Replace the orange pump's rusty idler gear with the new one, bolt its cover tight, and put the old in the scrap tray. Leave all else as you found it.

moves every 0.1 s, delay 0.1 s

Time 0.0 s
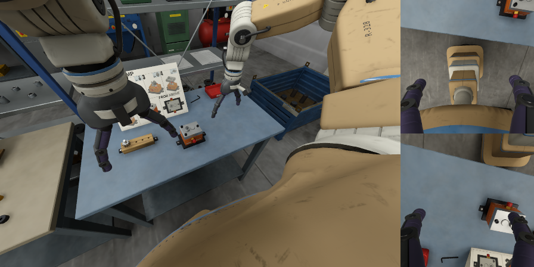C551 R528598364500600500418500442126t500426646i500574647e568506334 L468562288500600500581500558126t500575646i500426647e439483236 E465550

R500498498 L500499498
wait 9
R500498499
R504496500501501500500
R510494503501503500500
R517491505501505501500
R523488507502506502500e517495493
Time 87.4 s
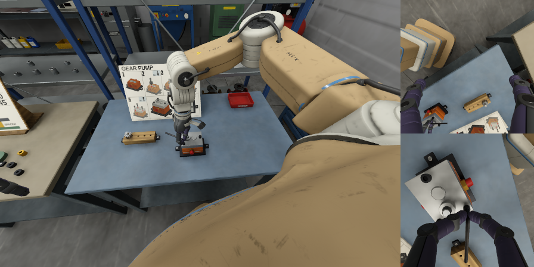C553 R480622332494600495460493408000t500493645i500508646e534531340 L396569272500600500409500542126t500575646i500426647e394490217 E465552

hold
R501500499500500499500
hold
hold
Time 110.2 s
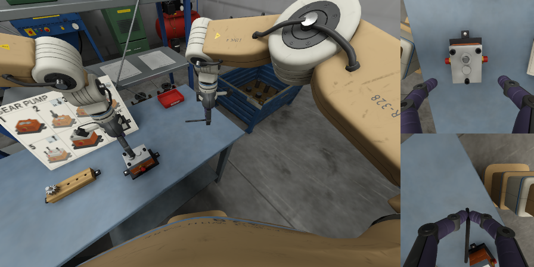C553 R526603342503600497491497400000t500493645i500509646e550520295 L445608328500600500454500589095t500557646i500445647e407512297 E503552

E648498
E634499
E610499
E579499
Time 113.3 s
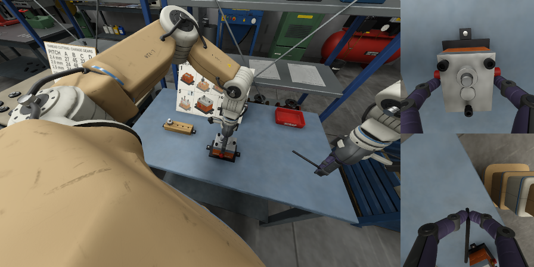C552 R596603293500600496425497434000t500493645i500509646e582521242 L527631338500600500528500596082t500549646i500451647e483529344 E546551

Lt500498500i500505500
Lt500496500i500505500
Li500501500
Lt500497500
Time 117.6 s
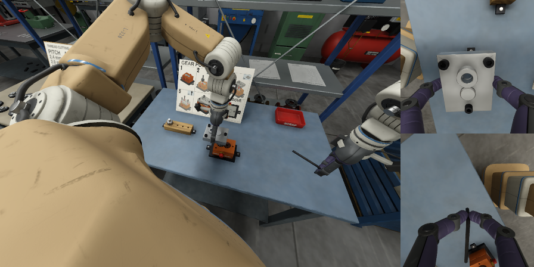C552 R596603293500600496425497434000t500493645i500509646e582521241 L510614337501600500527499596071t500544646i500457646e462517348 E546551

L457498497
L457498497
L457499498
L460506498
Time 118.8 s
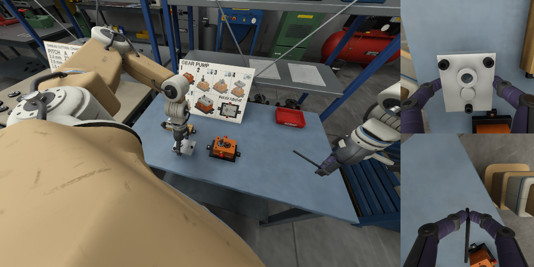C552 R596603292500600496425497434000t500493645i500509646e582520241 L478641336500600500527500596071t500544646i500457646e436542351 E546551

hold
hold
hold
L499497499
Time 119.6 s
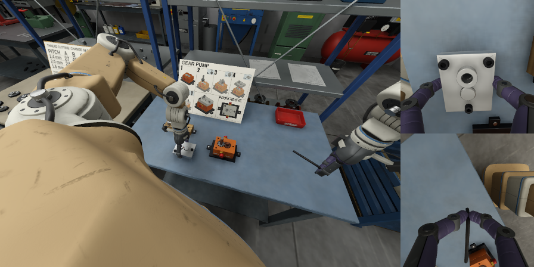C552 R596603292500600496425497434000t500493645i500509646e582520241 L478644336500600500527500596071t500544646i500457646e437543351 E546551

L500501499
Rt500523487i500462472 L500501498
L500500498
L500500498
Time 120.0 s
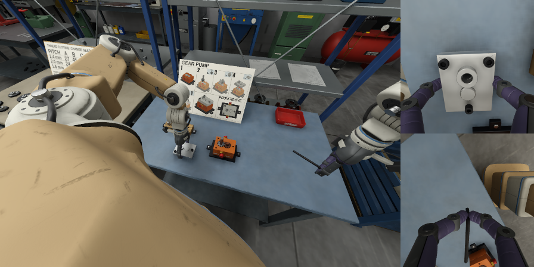C552 R596603292500600496425497434000t500493646i500508646e582520241 L478645337500600500527500596071t500544646i500457646e437544351 E546551

L500501499
L499501499
L500500499
L500497498
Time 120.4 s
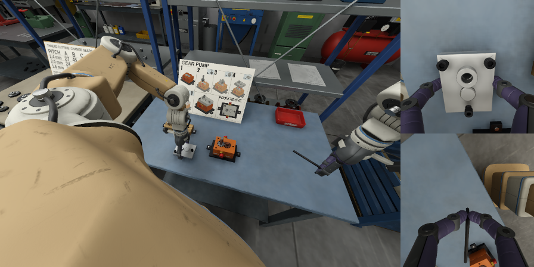C552 R596603293500600496425497434000t500493646i500508645e582520241 L478646337500600500527500596071t500544646i500457646e437544351 E546551

hold
L500497499
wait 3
L500499498t500471495i500543488
Lt500489499i500517498
Lt500501500i500499500
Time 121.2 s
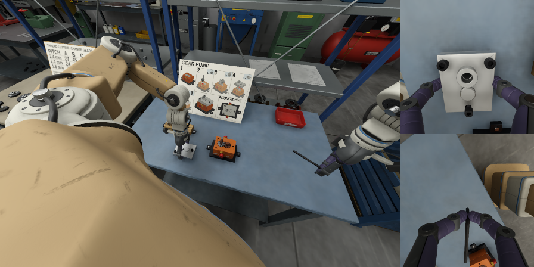C552 R596603293500600496425497434000t500493646i500508645e582520241 L478646337500600500527500596073t500546646i500456646e437544351 E546551

Lt500503500i500497500
Lt500504500i500495500
Lt500508500i500491500
hold
Lt500504500i500495500
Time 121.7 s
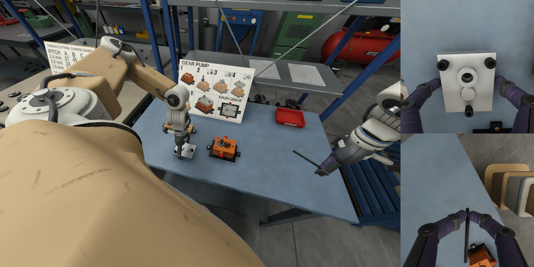C552 R596603293500600496425497434000t500493646i500508645e582521241 L478647337500600500527500596089t500553646i500448647e437544351 E546551

Li500499500
hold
hold
Rt500524486i500463474 L500498499
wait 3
L500495499
L499490499
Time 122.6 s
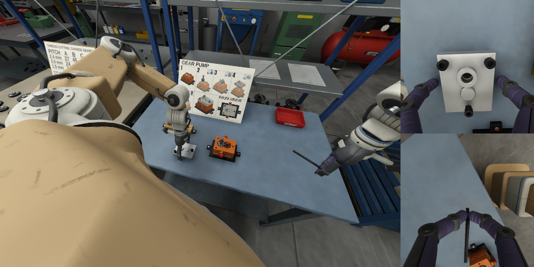C552 R596603293500600496425497434000t500493646i500508645e582521241 L478646337500600500527500596091t500554646i500447646e437544351 E546551

L499483498
L500477498
L501471498
L500469498
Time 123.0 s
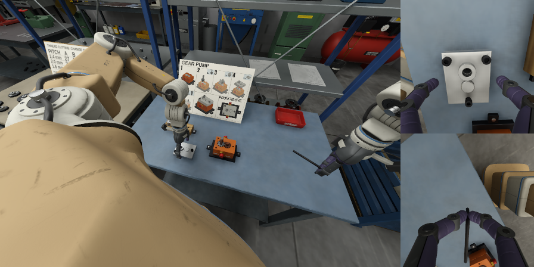C552 R596603293500600496425497434000t500493646i500508645e582521241 L478638337501600500527500596091t500554646i500447646e434540350 E546551

L500478499
hold
hold
hold
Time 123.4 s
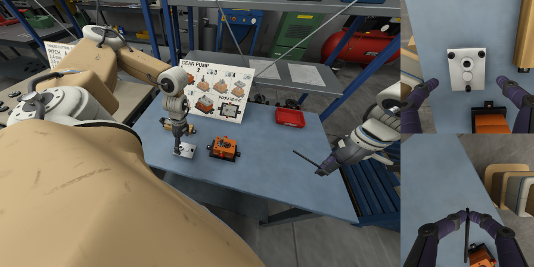C552 R596603293500600496425497434000t500493646i500508645e582521242 L478631337500600500527500596091t500554646i500447647e433538350 E546551

L500486498t500494500i500505500
L501472498t500487500i500512500
L509464498i500512500e506477500
L519463498i500512500e518471502
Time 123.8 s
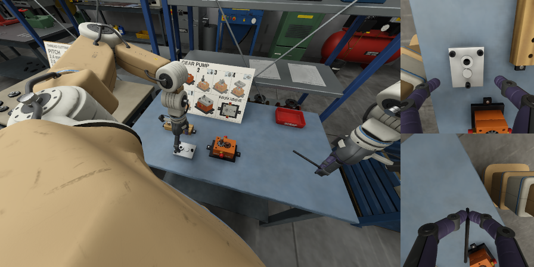C552 R596603292500600496425497434000t500493646i500508645e583521241 L480622337501600500527500596071t500543646i500456646e433532350 E546551

L534476498t500497500i500512500e534478505
L545492498t500497500i500512500e549488505
L549500498t500491500i500512500
L550502498t500488500i500512500
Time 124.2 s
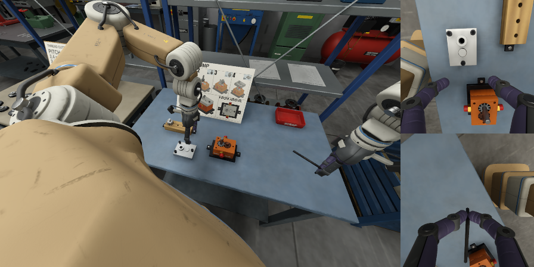C552 R596603293500600496425497434000t500493646i500508645e582521242 L498616337499600500527500596053t500538646i500469647e452525351 E546551

L549502497t500488500i500505500
L549501497t500489500i500505500
L549501498t500497500i500506499
L547503498t500489497i500522493
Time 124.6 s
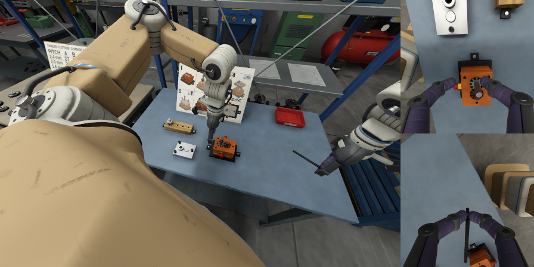C552 R596603293500600496425497434000t500493646i500508645e582520241 L517618336499600500527501596033t500525646i500476647e473526348 E546551

L535509498t500496499i500506498
L521513499t500486496i500516494
L509508500t500503502i500489504
L501502499
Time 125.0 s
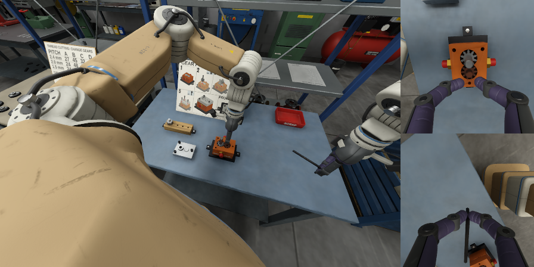C552 R596603293500600496425497434000t500493646i500508645e582520242 L530622336499600500527500596008t500515643i500490642e483529345 E546551

L499499498
hold
L500499499
L499503499
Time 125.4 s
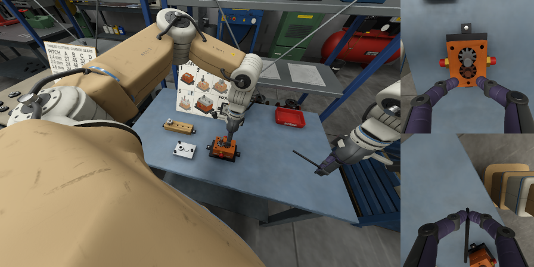C552 R596603293500600496425497434000t500493646i500508645e582520242 L530623336500600500527500596027t500522646i500478647e483529345 E546551

L499508498
L499513498
L499515499
L500512499
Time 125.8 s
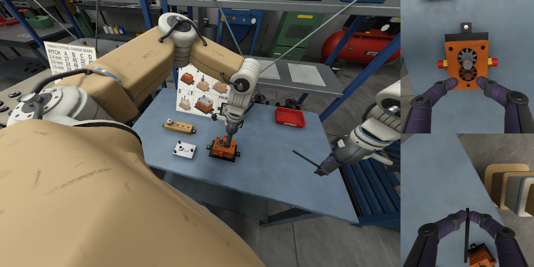C552 R596603293500600496425497434000t500493646i500508645e582520242 L530627337500600500527500596028t500522646i500478647e483533345 E546551

L500509498
L499506498
L499503498
hold
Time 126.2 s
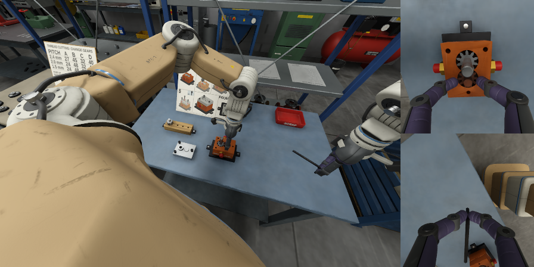C552 R596603293500600496425497434000t500493646i500508645e582520242 L530632336500600500527500596028t500522646i500478647e484535345 E546551

hold
L500499499
hold
Lt500495500i500505500
hold
Lt500495500i500505500
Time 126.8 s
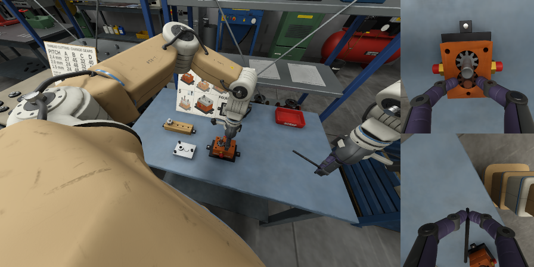C552 R596603293500600496425497434000t500493646i500508645e582520242 L530632337500600500527500596023t500519646i500479647e484535345 E546551

Lt500495500i500501500
Lt500495500
Lt500497500
Lt500496498i500509497
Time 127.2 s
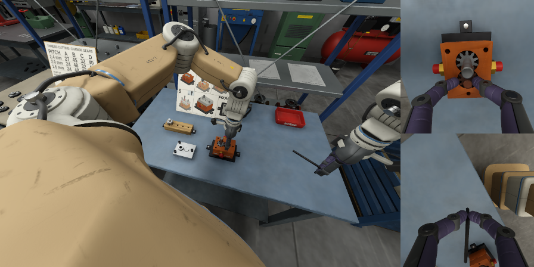C552 R596603293500600496425497434000t500493646i500508645e582521242 L530632337500600500527500596019t500514646i500479647e484535345 E546551

Lt500495497i500512496
Lt500495497i500513496
Lt500494497i500509497
L499498497t500493497
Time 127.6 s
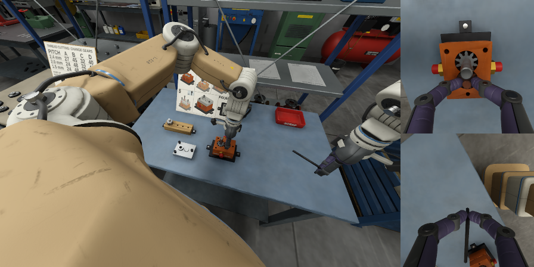C552 R596603293500600496425497434000t500493646i500508645e582520241 L530632337500600500527500596010t500513645i500487645e484536345 E546551

Lt500492497i500509497
Lt500491497i500510497
Lt500490496i500511496
Lt500489496i500513495
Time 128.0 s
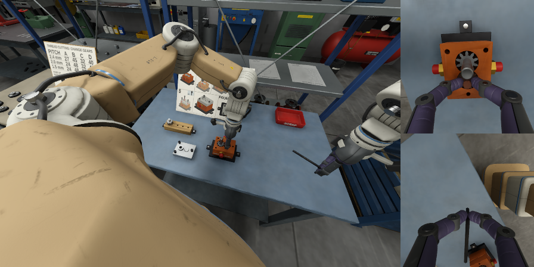C552 R596603293500600496425497434000t500493646i500508645e582520241 L530632336500600500527500596009t500513645i500488645e484535345 E546551

Lt500488495i500514494
L500497498t500487495i500515494e503496499
L500496498t500486494i500516493
L500493498t500485494i500518492
L499491498t500484493i500519491
